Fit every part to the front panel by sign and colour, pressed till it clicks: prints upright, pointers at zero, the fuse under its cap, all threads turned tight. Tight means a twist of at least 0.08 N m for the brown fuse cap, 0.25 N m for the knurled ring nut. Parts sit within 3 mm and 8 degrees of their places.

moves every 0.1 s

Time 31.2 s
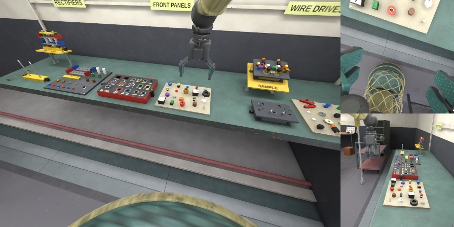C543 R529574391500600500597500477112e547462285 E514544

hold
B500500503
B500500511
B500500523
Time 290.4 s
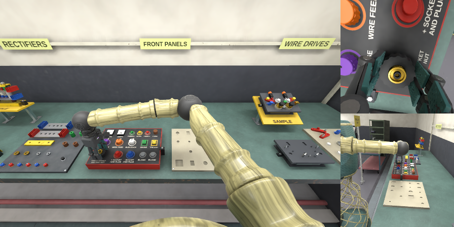C537 R403655363500600500484500401054e522587375 E488538

R500502500500540500490e501502500
R500502500500549500500e500501500
R500502500500551500500e500501500
R500502501500551500500e500502500
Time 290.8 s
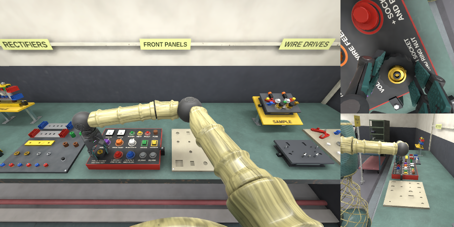C537 R403656363500600500422500437054e522590375 E488538

R500502501499552500500e500502500
R500502501499552500500e500502500
R500502501500551500500e501502500
R500502501500550500500e501503500
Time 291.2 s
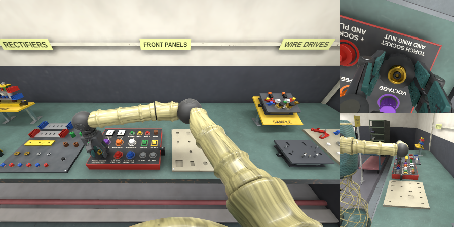C537 R403656363500600500401500511054e522592375 E488538

R500502501500550500500e501503500
R500502501500551500500e501503500
R500502501500551500500e502503500
R500502501500551500500e502503500
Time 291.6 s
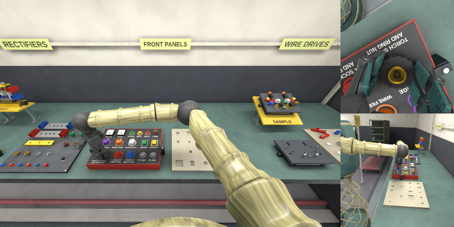C537 R403656363500600500436500577054e522594374 E488538

R500502501500551500500e502504500
R500502501500551500500e502504500
R500502501500550500500e502504500
R500502501500550500500e502505500
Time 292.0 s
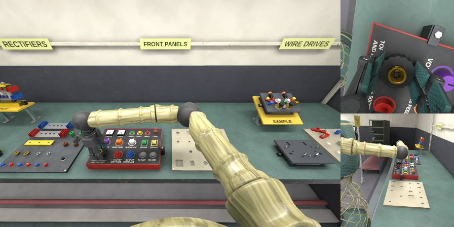C537 R403655363500600500499500600054e522597374 E488538

R500502501500551500500e502505499
R501502500500551500500e502505499
R501502500500551500500e502506499
R501502500500551500500e502507500
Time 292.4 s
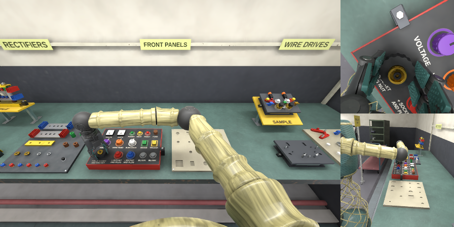C537 R403656363500600500576500565054e522601373 E488538

R500502500500550500500e501507499
R500502500500550500500e501508499
R500502500500551500500e501507499
R500502500500551500500e501508498
